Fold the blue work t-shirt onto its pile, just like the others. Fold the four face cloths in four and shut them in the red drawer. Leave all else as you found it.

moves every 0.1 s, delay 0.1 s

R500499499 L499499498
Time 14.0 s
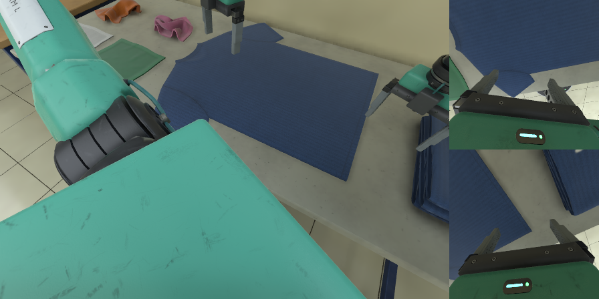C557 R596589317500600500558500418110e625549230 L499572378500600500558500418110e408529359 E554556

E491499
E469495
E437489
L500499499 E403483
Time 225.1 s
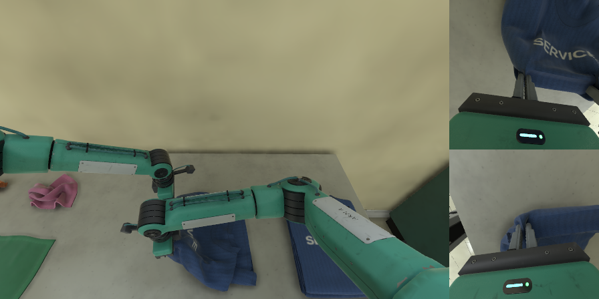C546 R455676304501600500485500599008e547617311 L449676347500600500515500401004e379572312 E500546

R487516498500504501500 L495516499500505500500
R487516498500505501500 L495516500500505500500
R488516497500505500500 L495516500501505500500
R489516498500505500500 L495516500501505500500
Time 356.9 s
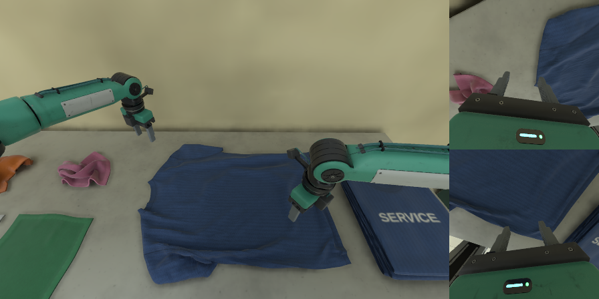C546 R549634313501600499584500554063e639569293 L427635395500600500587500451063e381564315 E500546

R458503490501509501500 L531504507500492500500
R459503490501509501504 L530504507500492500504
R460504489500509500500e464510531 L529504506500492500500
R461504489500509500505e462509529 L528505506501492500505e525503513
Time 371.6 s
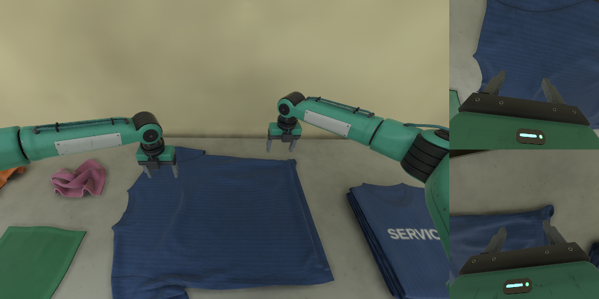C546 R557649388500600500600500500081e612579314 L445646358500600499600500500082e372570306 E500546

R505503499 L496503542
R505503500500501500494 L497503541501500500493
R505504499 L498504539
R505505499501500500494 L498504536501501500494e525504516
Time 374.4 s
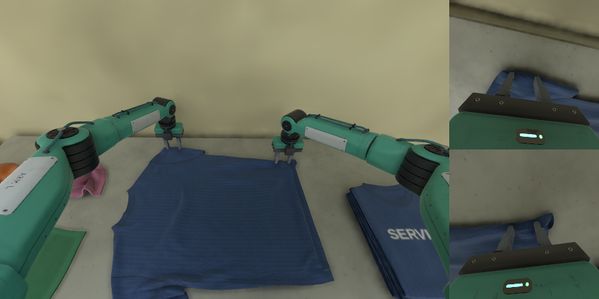C546 R563666388500600500600500499044e612587312 L442666410500600500600500499044e412585325 E500546

L500500498
hold
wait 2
R500500499 L499500498
R500502499 L499503498
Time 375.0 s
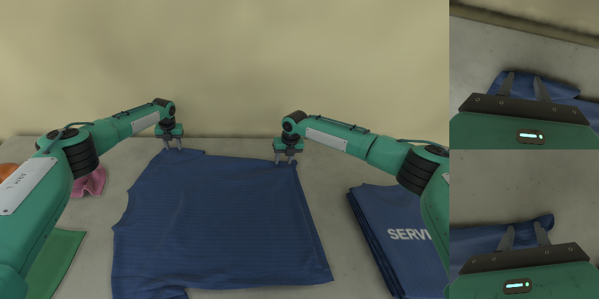C546 R564667388500600500600500499044e612588311 L442667410500600500600500499044e412585325 E500546

R500503499 L500504499
R500502499 L500504499
R500501498 L500503498
R500501498
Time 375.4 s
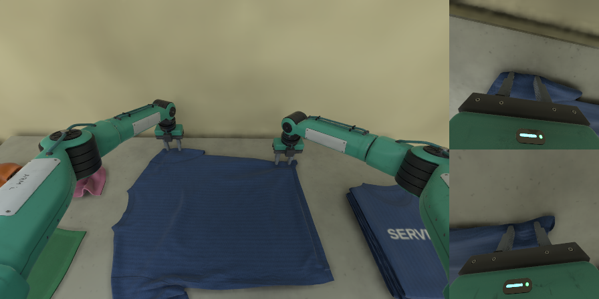C546 R564668388500600500600500499044e612588311 L442668410500600500600500499043e413586325 E500546

R500502499
hold
L500502498
R500502499 L500503498
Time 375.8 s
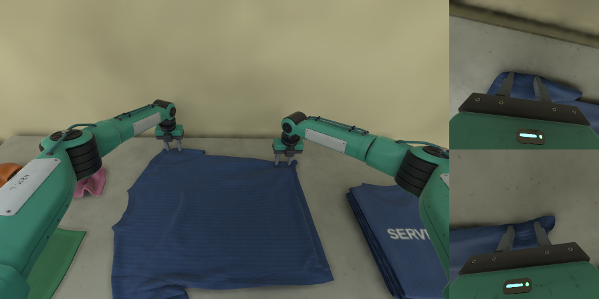C546 R564668388500600500600500499044e612589312 L442668410500600500600500499043e413586325 E500546

hold
hold
R500502499500500500494 L500502498500500500494
hold
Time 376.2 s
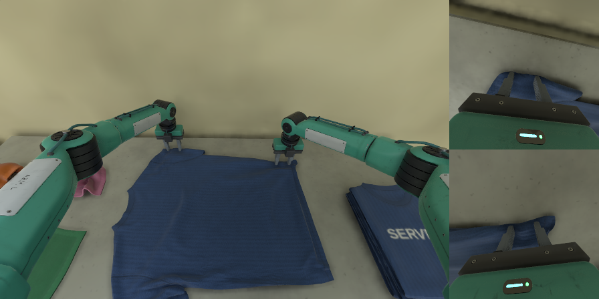C546 R564668388500600500600500499038e612589312 L442668410500600500600500499042e413586325 E500546

R499502499 L500503498
hold
R499502499500500500494 L500502498499500500494
R498502499
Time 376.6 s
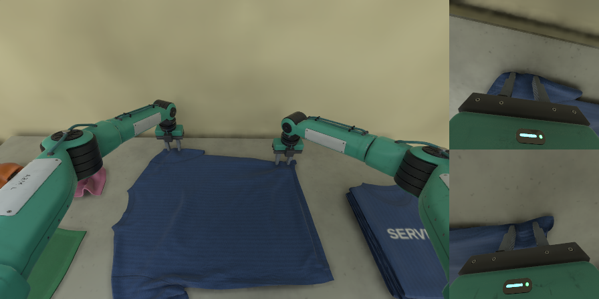C546 R563668388500600500600500499032e612589312 L442668410500600500600500499032e414586325 E500546

R497502499500500500493 L501503498500500500493
R496502499
R496502498500500500493 L501502498500500499494
R496502498
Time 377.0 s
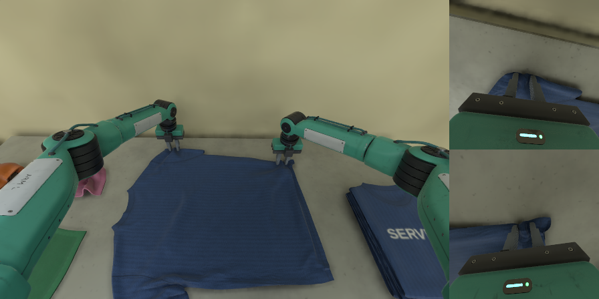C546 R562668388500600500600500499018e611589312 L442668410499600500600501499020e414586325 E500546

R496502499500500500494 L502503498500500500493
R495502499
R496503499500500500495 L502502498500500500495
R497502498
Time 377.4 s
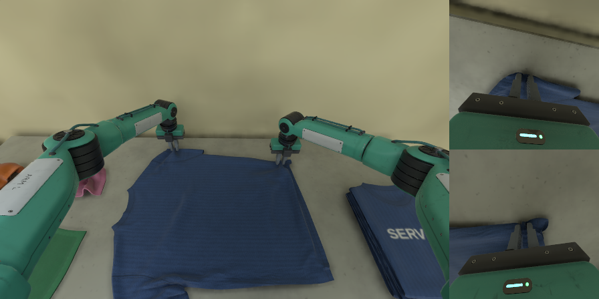C546 R561668388500600500600500499008e610589313 L443668410500600500600500499007e414586326 E500546

R498502498 L501503498500500500495
R498503499
R498502499
hold
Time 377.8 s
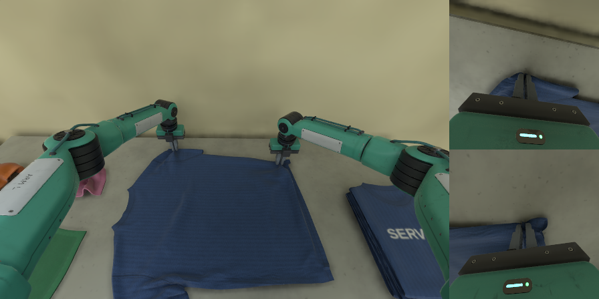C546 R560668388500600500600500499008e610589313 L443668410500600500600500499004e414586326 E500546

hold
hold
L500502498
R500503498
L500503498
R500502498
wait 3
L500502498
hold
L500503498
hold
R500503499
hold
hold
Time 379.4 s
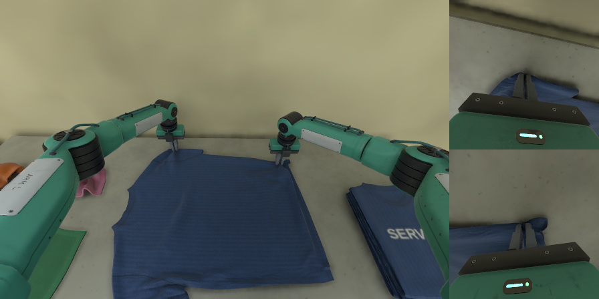C546 R560668388500600500600500499008e610589313 L443668410500600500600500499004e415586326 E500546

hold
R500502498
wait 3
L500502498
R500503499
hold
L500503498
R500502498
hold
hold
R500503499
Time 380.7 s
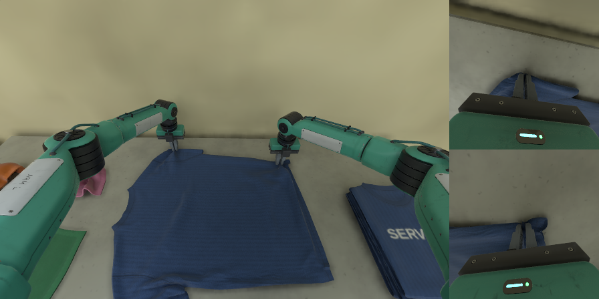C546 R560668388500600500600500499008e610589313 L443668410500600500600500499004e415586326 E500546

hold
hold
hold
R500502498
hold
hold
hold
R500503499 L500502498
hold
hold
R500502498 L500503498
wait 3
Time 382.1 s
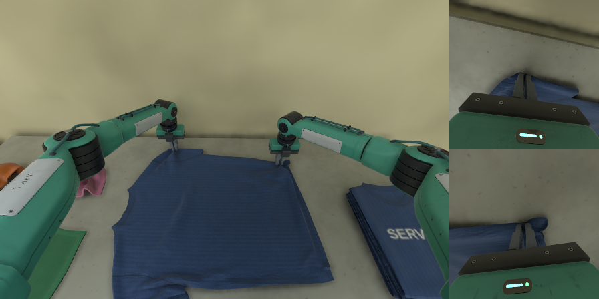C546 R560668388500600500600500499008e610589313 L443668410500600500600500499004e415586326 E500546

R500503499
hold
hold
hold
R500502498
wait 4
R500499497502501500500 L500496494501500500500
R500496495503501500500 L499490491503500499500
